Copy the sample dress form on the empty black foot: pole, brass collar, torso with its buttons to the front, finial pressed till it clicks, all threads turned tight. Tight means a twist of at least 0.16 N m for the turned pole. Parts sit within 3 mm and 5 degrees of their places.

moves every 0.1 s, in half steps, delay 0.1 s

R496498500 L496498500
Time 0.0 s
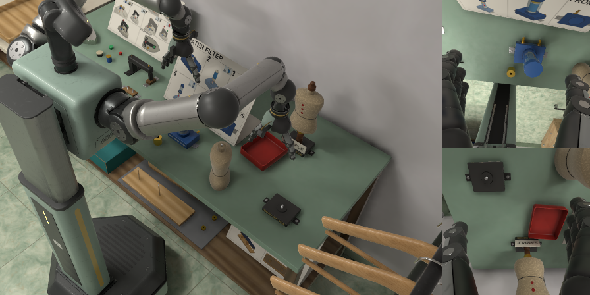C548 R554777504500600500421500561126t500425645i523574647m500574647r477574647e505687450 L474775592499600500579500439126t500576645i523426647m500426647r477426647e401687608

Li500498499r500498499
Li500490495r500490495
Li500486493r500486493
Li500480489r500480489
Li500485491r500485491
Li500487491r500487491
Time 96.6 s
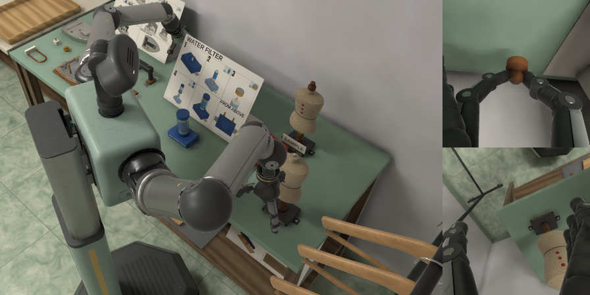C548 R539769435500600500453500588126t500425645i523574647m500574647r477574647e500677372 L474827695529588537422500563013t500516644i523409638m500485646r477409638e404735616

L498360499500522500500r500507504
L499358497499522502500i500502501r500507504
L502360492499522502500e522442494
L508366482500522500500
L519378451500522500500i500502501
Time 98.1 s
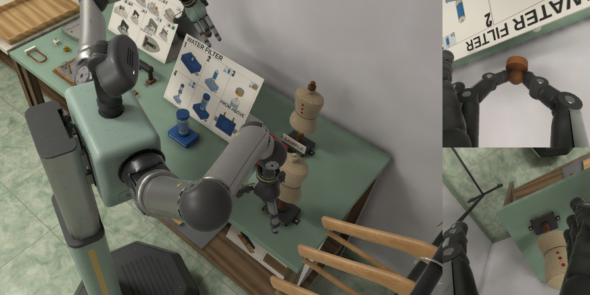C548 R539769435500600500453500588126t500425645i523574647m500574647r477574647e500677372 L499762639545588513473499596013t500516644i523418644m500485646r477421645e397714612

L555490373497524501500
L555488373500522500500e545468493
L553488374500522500500e550462489
L553486374498524499500e558464487
L554488375498524499500e566466484
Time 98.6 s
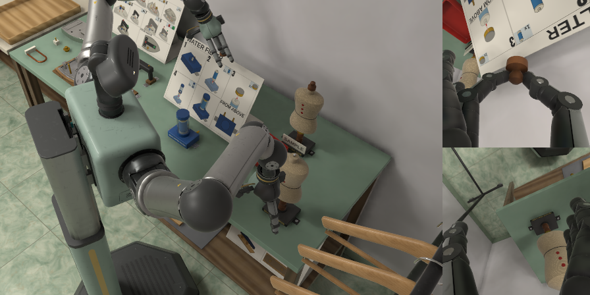C548 R540769435500600500453500588126t500425645i523574647m500574647r477574647e500677372 L514760605546589504494499600013t500516644i523419644m500485646r477421645e409706610

L554488375498522499500e571466480
L554488375498522499500e576466474
L554488375498522499500e579468469
L552488375498522499500e583474466
L551488377500522500500e588482462
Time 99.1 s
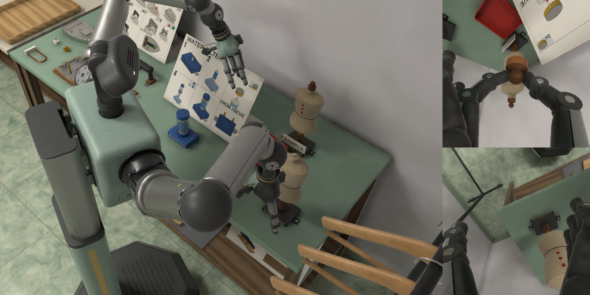C548 R540769435500600500453500588126t500425645i523574647m500574647r477574647e500677372 L530757571546589494515500599013t500516644i523419644m500485646r477421645e428697604

L553488376500524500500e590482454
L553488376498522499500e585480447
L553488376498522499500e584480440
L552488375498522499500e582484431
L553488378498522499500e579486425
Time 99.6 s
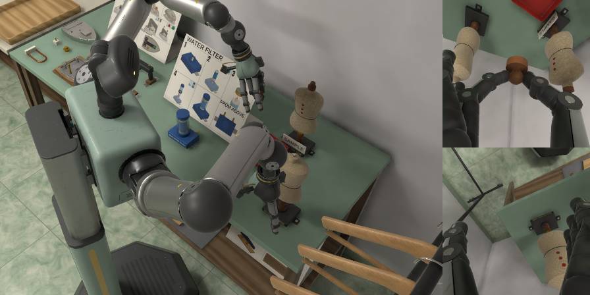C548 R540769434500600500453500588126t500425645i523574647m500574647r477574647e500677372 L543754540544589485533500594013t500516644i523419644m500485646r477421645e451690590

L553488378499522497500
L552488380501522498500
L548488387500522500500
L542488397498522499500
L536494412498522499500
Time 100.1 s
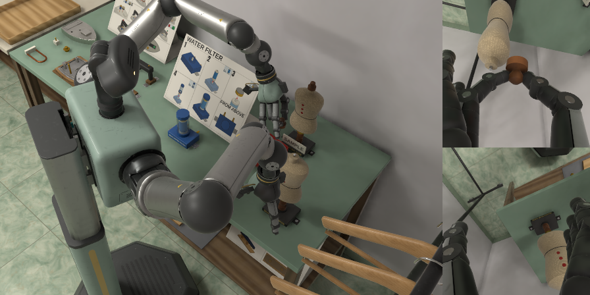C548 R540769434500600500453500588126t500425645i523574647m500574647r477574647e500677372 L560751504538589476554500584013t500516644i523419644m500485646r477421645e471688567

L530502427499522497500
L523516447499522497500
L516528463498522499500
L508532482498518499500e515516486
L500526496501512498500
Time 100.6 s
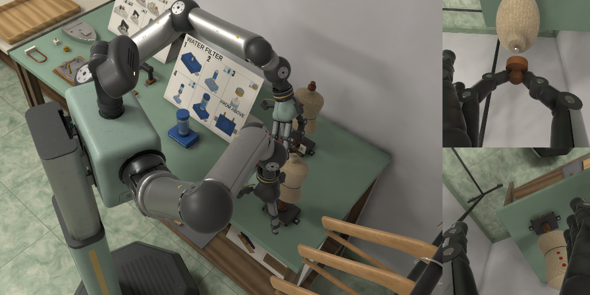C548 R540769434500600500453500588126t500425645i523574647m500574647r477574647e500677372 L568754485533589467570501571013t500516644i523419644m500485646r477421645e481691552

L496512500501506498500
L495502502
hold
hold
hold
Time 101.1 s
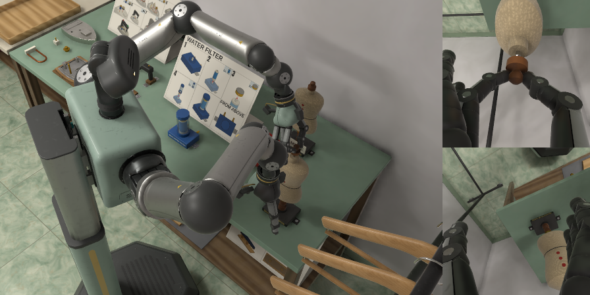C548 R540769434500600500453500588126t500425645i523574647m500574647r477574647e500677372 L568758484531589466574500567013t500516644i523419644m500485646r477421645e481692552

hold
L496498503
L495500504
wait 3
L497500501497500501500m500538476
L497504501493500505500
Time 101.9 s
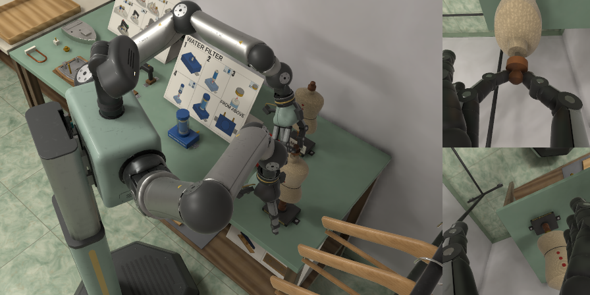C548 R540769434500600500453500588126t500425645i523574647m500574647r477574647e500677372 L568758485531589466574500567013t500516644i523419644m500485646r477421645e481692553

L499506502492500507500
L499506502
L499506502
L496508500
L495506502
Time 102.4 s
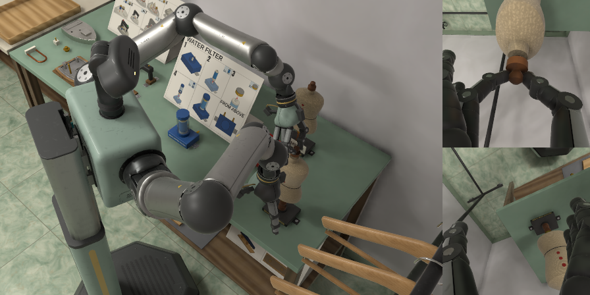C548 R540769434500600500453500588126t500425645i523574647m500574647r477574647e500677372 L569760485528588462574505567013t500516644i523419644m500485646r477421645e483695554

L496506503
L497506501
L497502501
hold
hold
hold
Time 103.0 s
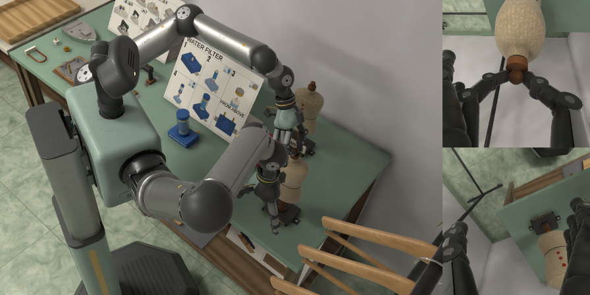C548 R540769434500600500453500588126t500425645i523574647m500574647r477574647e500677372 L568762485528588462574505567013t500516644i523419644m500485646r477421645e483696554

hold
L497504501
L497510501
L496514500
L495516502
L496518503
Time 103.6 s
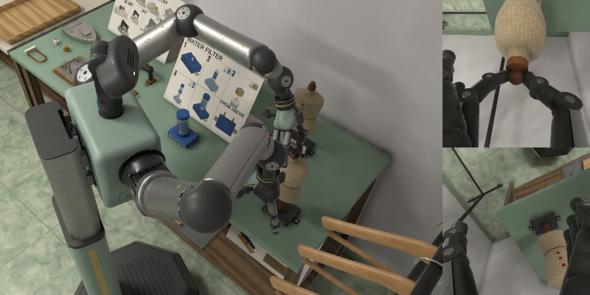C548 R539769434500600500453500588126t500425645i523574647m500574647r477574647e500677372 L568763485529588462574505567012t500516643i523419644m500485646r477421645e483696555

L499520502
hold
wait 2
L496522503
L496524503
Lm500536478
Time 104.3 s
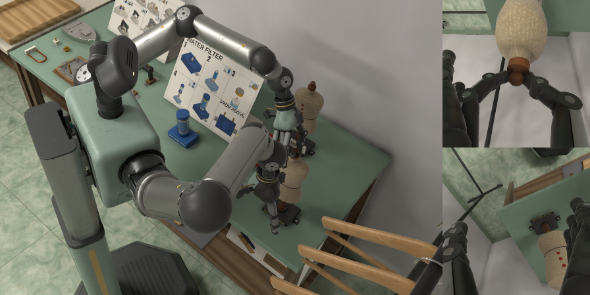C548 R539769434500600500453500588126t500425645i523574647m500574647r477574647e500677372 L568763484529587461574506567012t500516643i523419644m500486645r477421645e483697555

hold
hold
L498528503
L496532503
hold
hold
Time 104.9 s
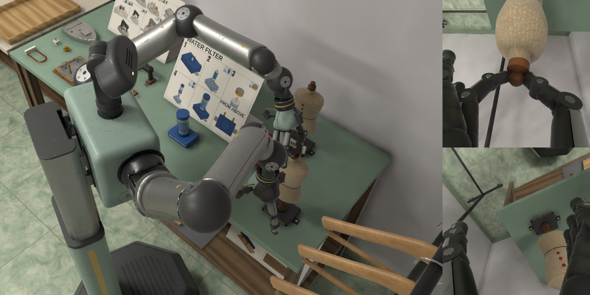C548 R539769434500600500453500588126t500425645i523574647m500574647r477574647e500677372 L568764484529587461574506567012t500515643i523419644m500486644r477421645e483697556

hold
L498520503
L498508503
L499498502
L497490501
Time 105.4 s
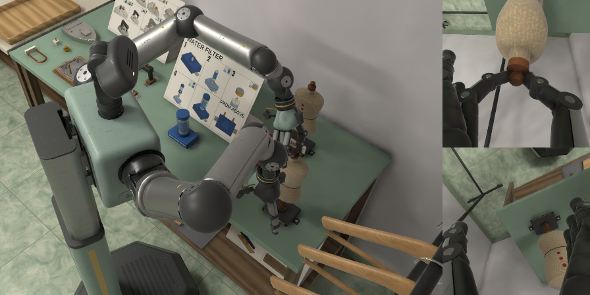C548 R540769434500600500453500588126t500425645i523574647m500574647r477574647e500677372 L568764485528588461574507567012t500516643i523419644m500486644r477421645e484697555

hold
L495490502
hold
hold
hold
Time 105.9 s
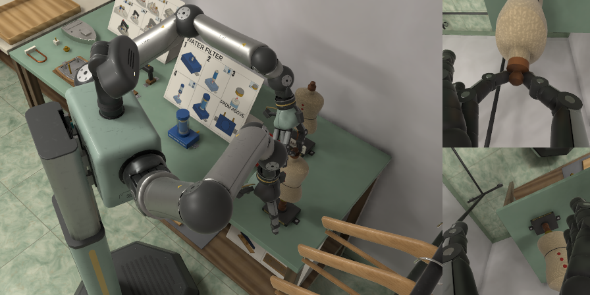C548 R540769434500600500453500588126t500425645i523574647m500574647r477574647e500677372 L568762485528588462574506567012t500516644i523419644m500486645r477421645e483696555

L499502502
L497506501
hold
L496500503
hold
hold
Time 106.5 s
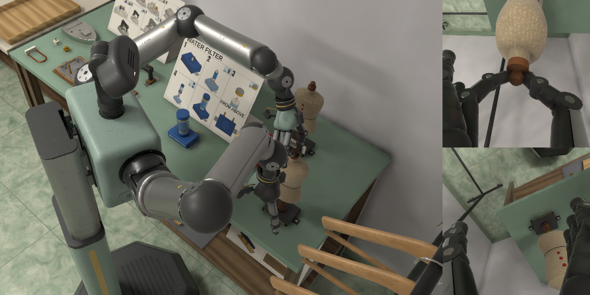C548 R540769434500600500453500588126t500425645i523574647m500574647r477574647e500677372 L568763485528588462574506567012t500516644i523419644m500486644r477421645e483697555

Lt500487495m500520492
Lt500501500m500501500
Lm500499500
hold
Lt500500499
Lm500500499
Lt500505500i500499499m500496500r500498499
Lt500507500i500489493m500493501r500488493
